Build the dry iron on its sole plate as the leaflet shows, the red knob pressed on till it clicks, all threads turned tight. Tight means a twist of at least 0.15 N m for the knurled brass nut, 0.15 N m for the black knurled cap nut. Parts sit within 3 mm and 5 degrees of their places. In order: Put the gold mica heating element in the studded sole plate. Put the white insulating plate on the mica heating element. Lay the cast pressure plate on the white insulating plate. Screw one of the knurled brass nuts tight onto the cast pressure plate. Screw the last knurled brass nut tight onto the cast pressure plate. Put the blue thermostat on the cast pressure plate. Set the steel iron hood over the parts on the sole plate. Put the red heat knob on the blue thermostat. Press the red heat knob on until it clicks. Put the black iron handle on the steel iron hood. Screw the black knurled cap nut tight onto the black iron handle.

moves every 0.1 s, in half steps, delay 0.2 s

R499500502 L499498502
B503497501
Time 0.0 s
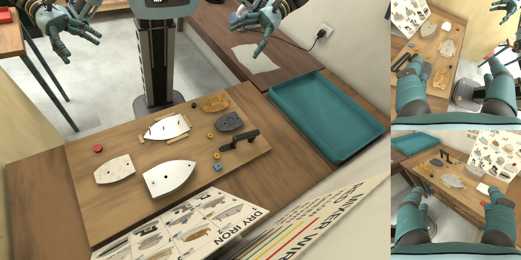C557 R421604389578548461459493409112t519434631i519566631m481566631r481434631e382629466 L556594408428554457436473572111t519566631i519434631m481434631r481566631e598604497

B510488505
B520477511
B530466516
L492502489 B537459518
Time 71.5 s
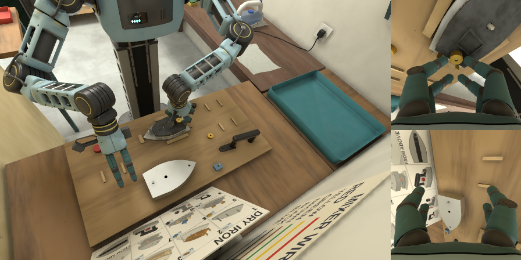C557 R461643304518590461455543578111t519436631i519564631m481564631r481436631e387618360 L504659369510596528406500535026t519521631i519478631m481488628r481512628e549595410

L499504502r500506502
L498506504t499496501i500505500m500503501r500497501
Lr500496500
Lt500496500r500496500
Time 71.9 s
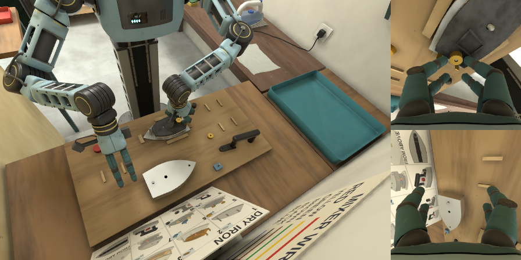C557 R461643304518590461455543578111t519436631i519564631m481564631r481436631e387618360 L504660368510596528406500534027t519521631i519478631m481480631r481520631e549595410

Lt500495500i500500501m500505500r500496500
Lt500494500i500499500m500505500r500496500
Lt500499500m500505500r500496501
Lt500501499i500501499m500505500r500496500
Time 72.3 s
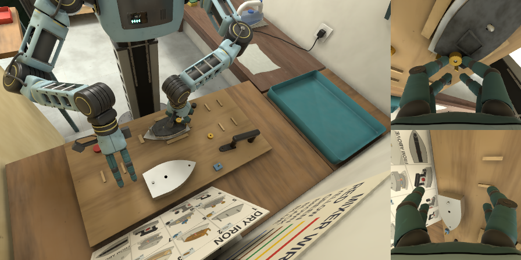C557 R461643304518590461455543578111t519436631i519564631m481564631r481436631e387618360 L504660369510596528406500534020t519516632i519480632m481486631r481514631e549596410

Lm500505500r500495500
Lm500505500r500495500
Lm500505500r500495500
L501498503m500504500r500495500
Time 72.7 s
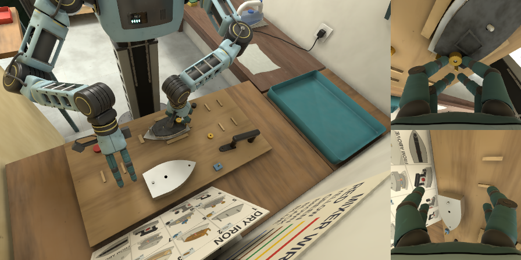C557 R461643304518590461455543578111t519436631i519564631m481564631r481436631e387618360 L504660369510596528406500534021t519518631i519480631m481492631r481509631e549596410

Lt500493498i500511497m500510495r500491495
Lt500486495i500521492m500519489r500481489
Lt500481492i500528486m500526482r500474483
L502500501498514499500r500475484
L504500500498540499500t500482492i500527487m500526484r500474484
L508502497498570499500m500525484
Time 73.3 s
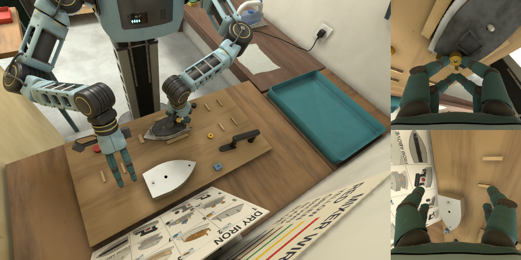C557 R461643304518590461455543578111t519436631i519564631m481564631r481436631e387618360 L504660369510596528406500535016t519516630i519483630m481496630r481506630e549596410

L509500496500596500500
L510500494500610500500
L509500491500618500500
L507500490500614500500
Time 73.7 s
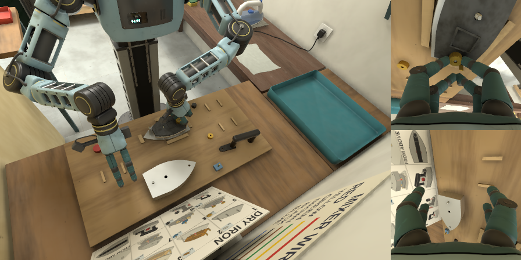C557 R461643304518590461455543578111t519436631i519564631m481564631r481436631e387618360 L505660368520596521427500569016t519515630i519483631m481496630r481506630e548594409

L505500489501602498500
L502500492501578498500
L500500496500546500500
Li500528485
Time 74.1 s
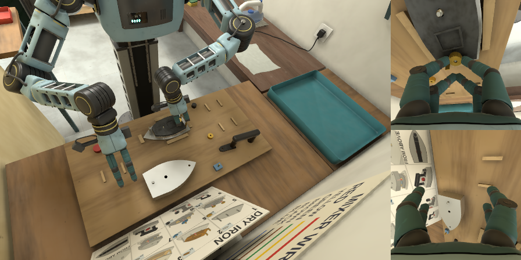C557 R461643305518590461455543578111t519436631i519564631m481564631r481436631e387618360 L507660366529596505482500598016t520516630i519482631m481496630r481506630e549590409

L504500500500506500500
hold
hold
L504500500500512500500
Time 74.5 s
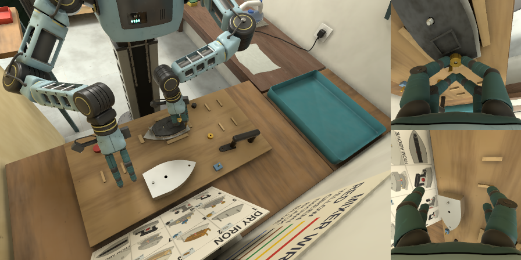C557 R461643304518590461455543578111t519436631i519564631m481564631r481436631e387618360 L506660365529596501496500600015t519515630i519483630m481496630r481506630e550588409

L505500498500524500500
L505500498500524500500
Li501527487
hold
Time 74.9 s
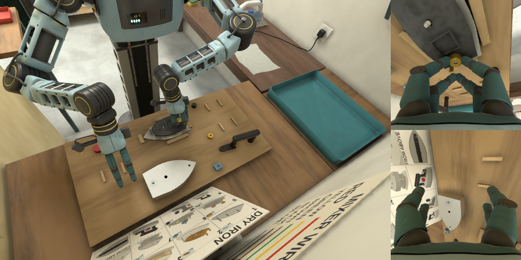C557 R461643304518590461455543578111t519436631i519564631m481564631r481436631e387618360 L506660365529596499505500600015t520515630i519484630m481496630r481506630e550588409

hold
Lt499487495i501521491m500520489r500480489
Lt500495499i500507498m500507497r500493497
Lt500501500i500499500m500499500r500501500
Lt500503500i500497500m500497500r500503500
Lt499505500i500495500m500495500r500505500
Lt499508500i500492500m500486500r500513500
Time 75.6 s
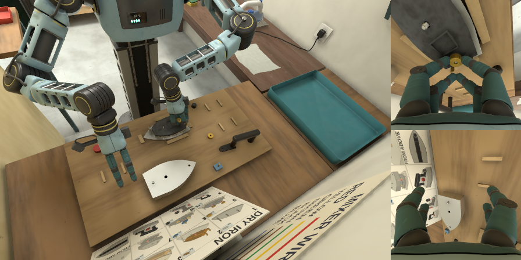C557 R461643304518590461455543578111t519436631i519564631m481564631r481436631e387618360 L506660365529596498509500600017t520517630i519483631m481494631r481507631e550588409

Lt499508500i500491500m500486500r500513500
Lt499505500i500492500
Lt499500500i500493500
Lt499499501
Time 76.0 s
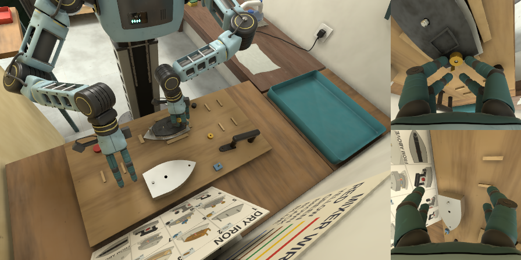C557 R461643304518590461455543578111t519436631i519564631m481564631r481436631e387618360 L507660364529596498508500600032t519525631i519477631m481484631r481517631e550588409

hold
L501498503i500499500
L501496503t500498500i500503500
L504482502497494501500i500504500
L506466501492484503500t500501500i500505500m500497500r500503500
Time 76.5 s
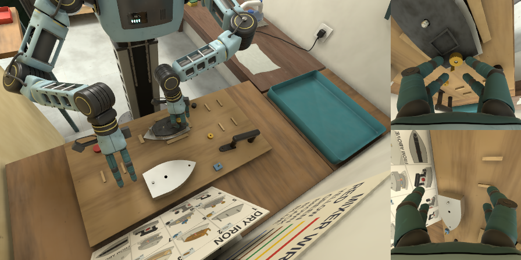C557 R461643304518590461455543578111t519436631i519564631m481564631r481436631e387618360 L507660364529596498508500600038t518524631i519470631m481478631r481522631e550588409

L513466497483458507500t500501500
L518474496473430513500
L522488491466406519500e537520530
L526492488465394521500
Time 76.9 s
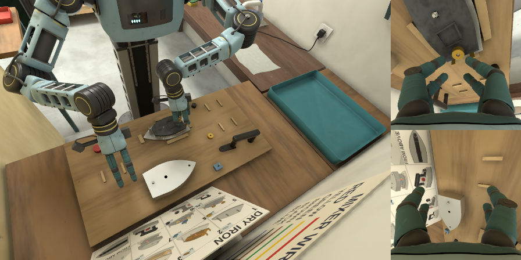C557 R461643304518590461455543578111t519436631i519564631m481564631r481436631e387618360 L508656364528596496494506600033t518524631i519475631m481476631r481524631e552586410

L529496487464390522500
L530496488466388523500
L530498490470386525500
L528500489474386525500
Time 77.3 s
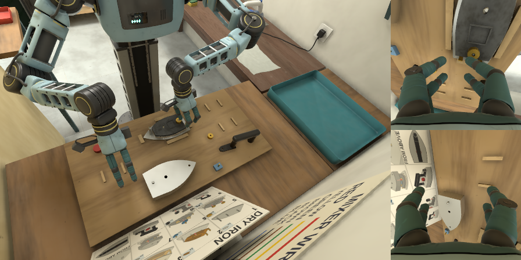C557 R461643304518590461455543578111t519436631i519564631m481564631r481436631e387618360 L512655361519598490431520570032t518524631i519475631m481476631r481525631e560590416

L528500489476386526500
L528502489478386527500
L529500487479386528500
L529502487481386529500
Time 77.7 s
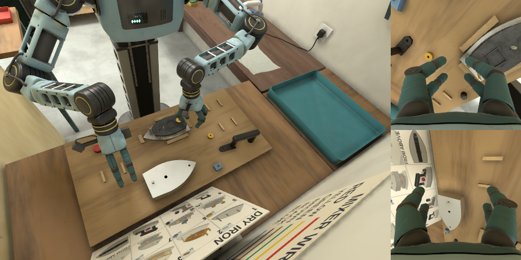C557 R461643304518590461455543578111t519436631i519564631m481564631r481436631e387618360 L516655359512598486403515517032t518524631i519475631m481475631r481525631e563593420

L529502487483386530500
L528502489487386531500
L528502489488386532500
L528504489491386531500
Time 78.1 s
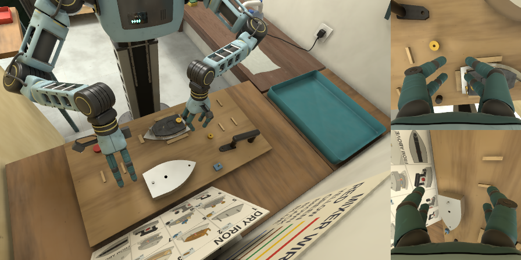C557 R461643304518590461455543578111t519436631i519564631m481564631r481436631e387618360 L521655356505598482417494445032t518524631i519475631m481475631r481525631e566599426

L527504487493386532500
L527504487496386534500
L527504487497386537500
L528506489499386538500
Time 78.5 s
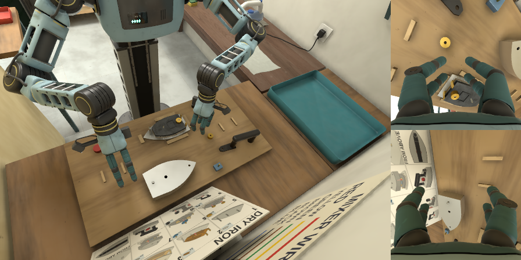C557 R461643304518590461455543578111t519436631i519564631m481564631r481436631e387618360 L525656354500598479463481409032t518524631i519475631m481475631r481525631e567602429

L528508489501386538500
L528510489504388538500
L526510488505392538500
L523512489508398538500
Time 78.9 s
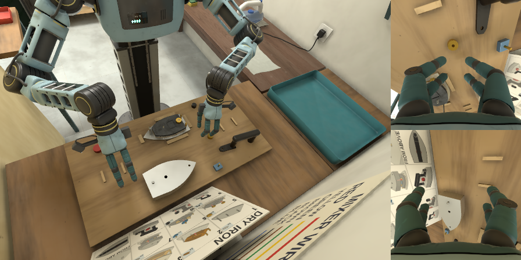C557 R461643304518590461455543578111t519436631i519564631m481564631r481436631e387618360 L530657351493597477531480407032t518524631i519475631m481475631r481525631e567606433

L521516490506414532500
L516516495505434525500
L510512498504462515500
hold
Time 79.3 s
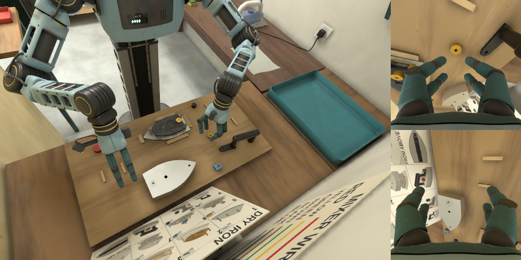C557 R461643304518590461455543578111t519436631i519564631m481564631r481436631e387618360 L534659349486596475579496439032t518524631i519475631m481475631r481525631e566610435

hold
hold
L499506502499500497500
L500514500
L499524502
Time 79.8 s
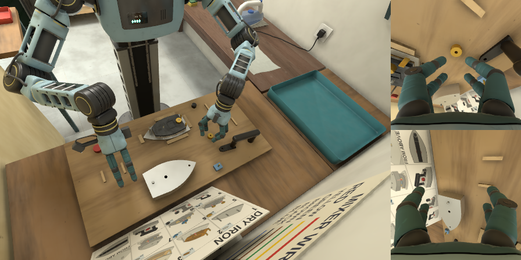C557 R461643304518590461455543578111t519436631i519564631m481564631r481436631e387618360 L535660349484596475586501449032t518524631i519475631m481475631r481525631e566612436

L501528503
L501528503
L501522503
L499514502
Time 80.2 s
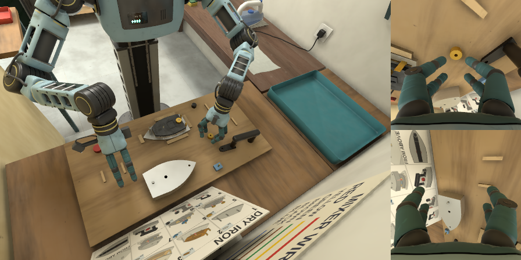C557 R461643304518590461455543578111t519436631i519564631m481564631r481436631e387618360 L534664349485596475586500449032t518524631i519475631m481475631r481525631e565613436

hold
hold
Lt500495500i500505500m500506500r500495500
Li500510500m500510500r500490500
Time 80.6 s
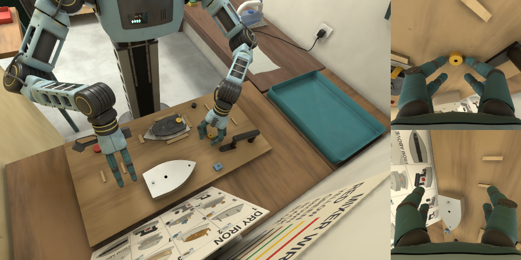C557 R461643304518590461455543578111t519436631i519564631m481564631r481436631e387618360 L535667349486596475586499449032t518524631i519475631m481475631r481525631e565614436

Lt500495500m500505500r500493500
Lt500495500i500504500m500505500r500495500
Lt500499500m500501500r500499500
Lt500494498i500507497m500508497r500493497
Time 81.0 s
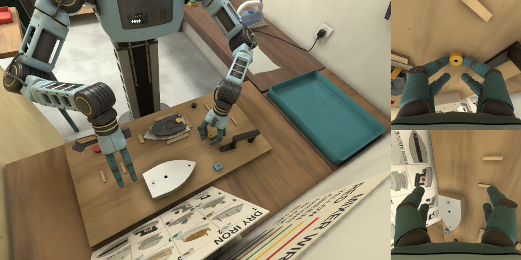C557 R461643304518590461455543578111t519436631i519564631m481564631r481436631e387618360 L534667349486596475586499449020t518519631i519483631m481482631r481517631e565614436

Lt500490496i500516494m500515494r500486494
Lt500488495i500519492m500518492r500483492
L501498503m500513494r500487494
L501492503t500488495i500519492m500509496
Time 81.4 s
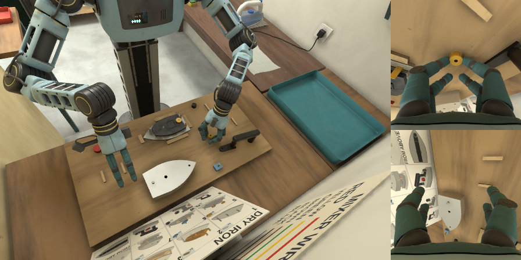C557 R461643304518590461455543578111t519436631i519564631m481564631r481436631e387618360 L535667349486596475586499449018t518518631i519483630m481489629r481511629e565614436

L501486503t500488496r500492497
L499474502i500520492
L499468502
L499472502
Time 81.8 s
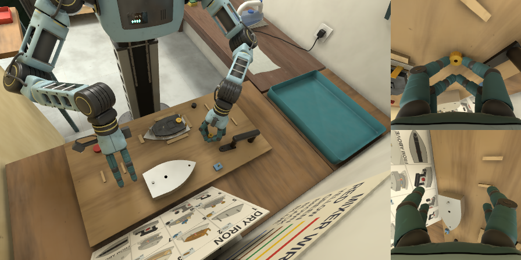C557 R461643304518590461455543578111t519436631i519564631m481564631r481436631e387618360 L535666349486596475586499449017t518517630i519483630m481495627r481506627e565613436

hold
hold
hold
hold
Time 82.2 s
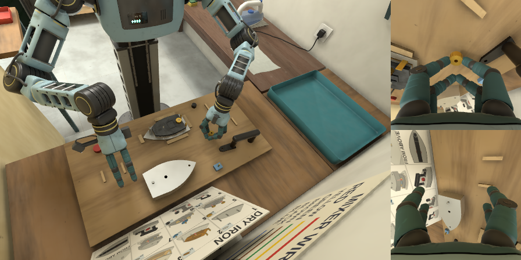C557 R461643304518590461455543578111t519436631i519564631m481564631r481436631e387618360 L535662349486596475586499449017t518517630i519484630m481495627r481506627e566612436

L487488503502490501500
L470476505503478499500
L441470506505456498500
L417470510507440499500
L396474511507424499500
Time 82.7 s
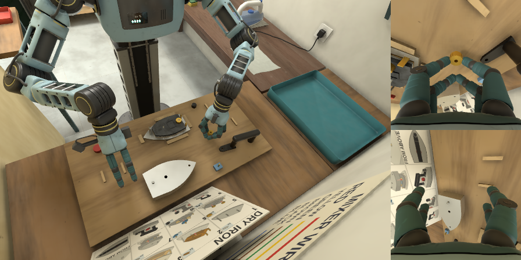C557 R461643304518590461455543578111t519436631i519564631m481564631r481436631e387618360 L533660349487596475588500453017t518517631i519484630m481495627r481506627e565612435

L386476510504416500500
L380480512503412499500
L380482512500412500500
L386488513498416499500
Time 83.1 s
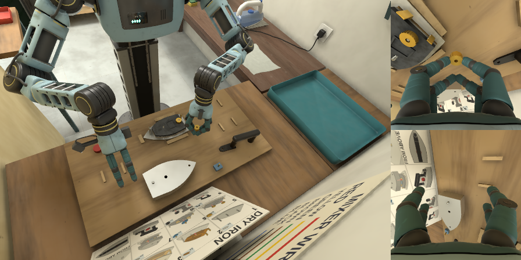C557 R461643304518590461455543578111t519436631i519564631m481564631r481436631e387618360 L515656350499597475600500497017t518517631i519484630m481495627r481506627e555615426

L394494512496422500500
L415502509494436499500
L437510509494452499500
L465510507496472500500
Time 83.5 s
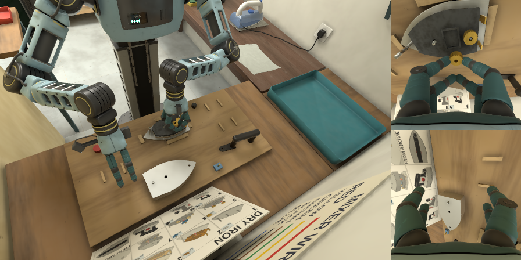C557 R461643304518590461455543578111t519436631i519564631m481564631r481436631e387618360 L498654352510597477592500539017t518517631i519484630m481495627r481506627e543618420

hold
hold
hold
hold
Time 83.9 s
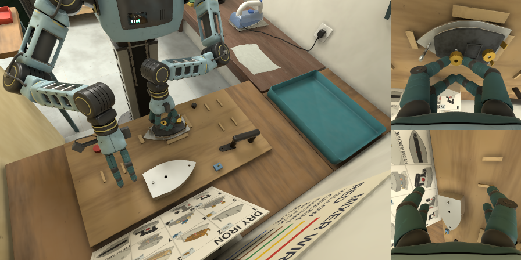C557 R461643304518590461455543578111t519436631i519564631m481564631r481436631e387618360 L490655353516596477581501558017t518517631i519484630m481495627r481506627e535620417

L501500503
L501504503499500502500
L501506503
L501510503
L500512504
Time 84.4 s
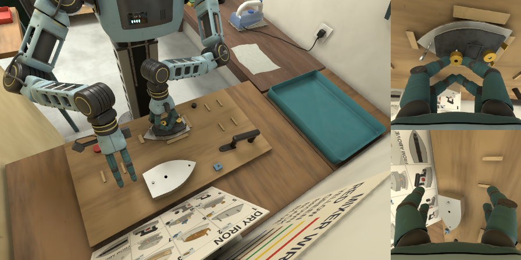C557 R461643304518590461455543578111t519436631i519564631m481564631r481436631e387618360 L490656353515596477581501558017t518517631i519484630m481495627r481506627e535620417

L500514504
L501514503
L501512503500504500500
L497508501500522500500
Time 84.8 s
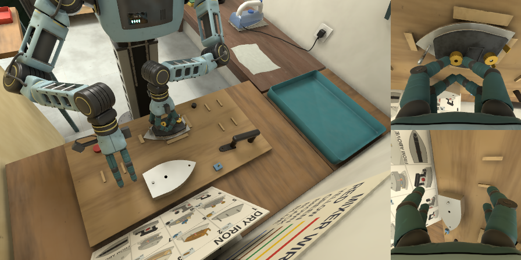C557 R461643304518590461455543578111t519436631i519564631m481564631r481436631e387618360 L490658353515596477581501558016t518517631i519484630m481495627r481506627e536621418

L496502500500546500500
L491500500500580500500
L487500500499606502500
L484500501499624502500
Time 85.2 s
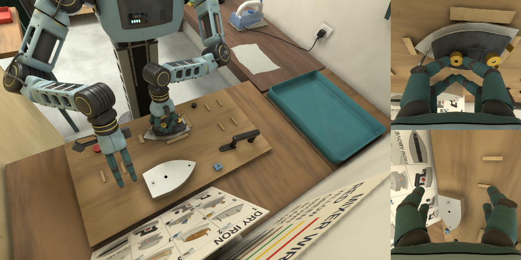C557 R461643304518590461455543578111t519436631i519564631m481564631r481436631e387618360 L490659353513596475587501549016t518517631i519484630m481495627r481506627e537621419

L485500504499632502500
L485500508500634500500
L486500511500634500500
L487500512500634500500
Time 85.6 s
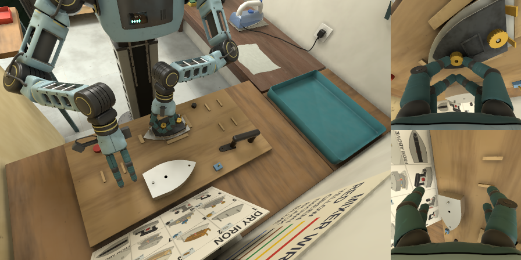C557 R461643304518590461455543578111t519436631i519564631m481564631r481436631e387618360 L487659352494596473599502485016t518517631i519484630m481495627r481506627e545617420

L490500515499634502500
L492500516499634502500
L496500518499634502500
L498500517499634502500
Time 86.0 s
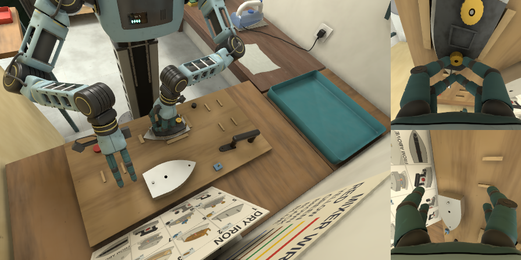C557 R461643304518590461455543578111t519436631i519564631m481564631r481436631e387618360 L484660354477596485560502420016t518517631i519484630m481494627r481506627e549612418

L502500519499634502500
L504500518500634500500
L507500517498634499500e459476466
L510500516500636500500e454476466
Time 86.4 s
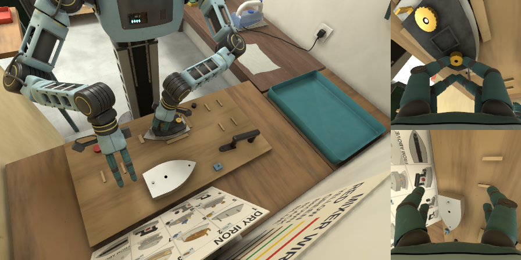C557 R461643304518590461455543578111t519436631i519564631m481564631r481436631e387618360 L484660357472596505486502401016t518517631i519484631m481495627r481506627e547608414

L513500513500636500500e455474469
L515500510500636500500e456474471
L516498508500634500500
L516498504500634500500
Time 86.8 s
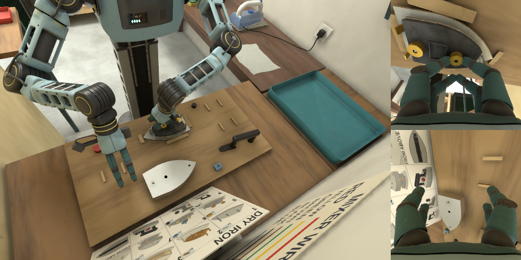C557 R461643304518590461455543578111t519436631i519564631m481564631r481436631e387618360 L486660360487596525415502448016t518517631i519484631m481495627r481506627e538602407

L517500502500634500500
L517500497498634499500
L516500495498634499500
L513500491498634499500
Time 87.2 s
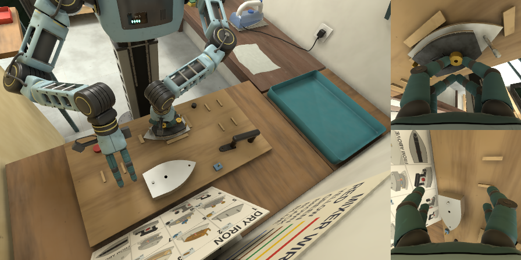C557 R461643304518590461455543578111t519436631i519564631m481564631r481436631e387618360 L488660361505596528401501513016t518517631i519484631m481495627r481506627e534599405

L512498490500634500500
L508498488500636500500
L505500485500636500500
L503498486500634500500
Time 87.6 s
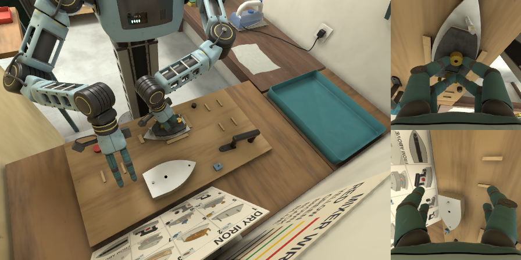C557 R461643304518590461455543578111t519436631i519564631m481564631r481436631e387618360 L491660359523596516438502579016t518517631i519484631m481495627r481506627e533594403

L498498486500634500500e530482506
L496498487500634500500
L493500487500630500500
L492498489500612500500
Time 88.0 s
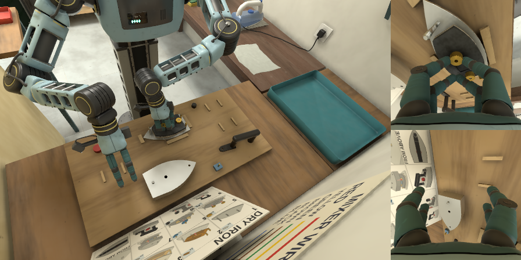C557 R461643304518590461455543578111t519436631i519564631m481564631r481436631e387618360 L492660355527596492522502598016t518517631i519484631m481495627r481506627e539589404

L492498494500588500500
L495498497500554500500
Li499519491
hold
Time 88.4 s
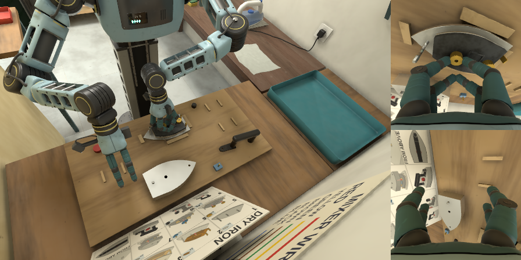C557 R461643304518590461455543578111t519436631i519564631m481564631r481436631e387618360 L491660353518596478575501566016t518517631i519484631m481495627r481506627e543586405

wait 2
Lt500494498i499510496m500504498r500496498
Lt500499500i500499500m500500501r500501500
Lt500502500i500498500m500498500r500502500
Lt500504500i500496500m500496500r500504500
Lt500504500i500496500m500496500r500504500
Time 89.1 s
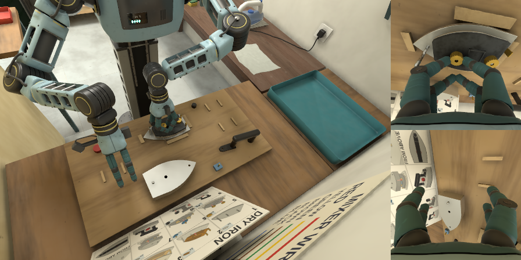C557 R461643304518590461455543578111t519436631i519564631m481564631r481436631e387618360 L490660353516596477579501561018t518518631i519484631m481494627r481507627e544586405

Li500497500
Lt501500500m500492502r500507502
Lt500499500i500499500m500491502r500508503
Li500499500m500491503r500508503
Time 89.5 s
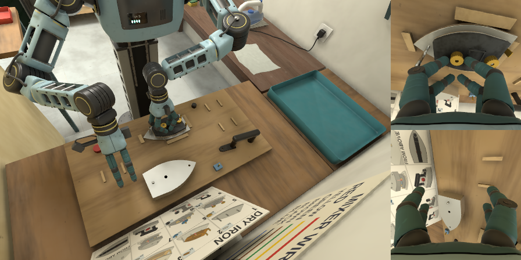C557 R461643304518590461455543578111t519436631i519564631m481564631r481436631e387618360 L490659353516596477579501561026t518522631i519480631m481490628r481511627e544586405

Lm500493502r500506502
Lr500504501
L501498503
L503496504500484500500
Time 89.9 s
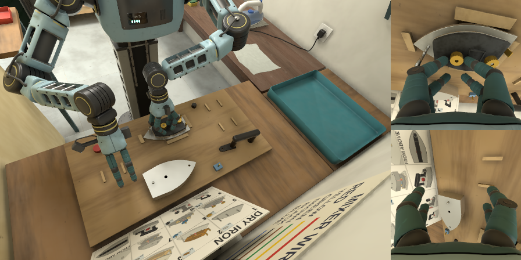C557 R461643304518590461455543578111t519436631i519564631m481564631r481436631e387618360 L490659353516596477579501561026t518522631i519479631m481481630r481519630e544586405

L505494507499454497500m500499500r500501500
L505492512500418496500
L506492514500384496500
L504494518501364498500
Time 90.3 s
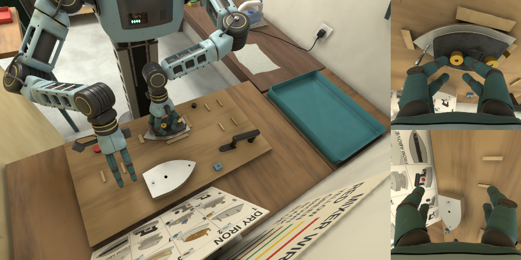C557 R461643304518590461455543578111t519436631i519564631m481564631r481436631e387618360 L491659353518596479574501568027t518522631i519478631m481479631r481521631e543586405

L504496520500354500500e459534493
L501498521500350500500
L498500521500350500500
L495500520500350500500
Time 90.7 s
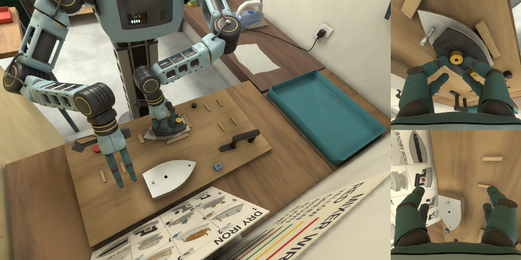C557 R461643304518590461455543578111t519436631i519564631m481564631r481436631e387618360 L492658356529596497510500599027t518522631i519478631m481478631r481521631e536589403

L489500517498350499500
L487498513501350498500
L486500511501350498500
L485500508500350500500
